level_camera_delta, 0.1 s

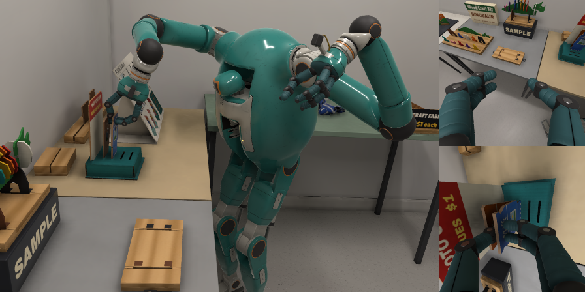R -275 378 1097, -39 92 -1, 92 39 4, 0, tips 0 -22 146, 12 -5 135, -12 -5 135. L 186 209 858, -68 64 -35, -39 8 92, 53, tips 0 36 145, 12 -34 147, -12 -34 146. Base. Camera 528, 3 37 93, 100 -7 0

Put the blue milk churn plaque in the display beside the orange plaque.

R501516500500500500500t500503499i500498499m500498499 L500500500500500500501t500500500i500500500m500500500 B500500500
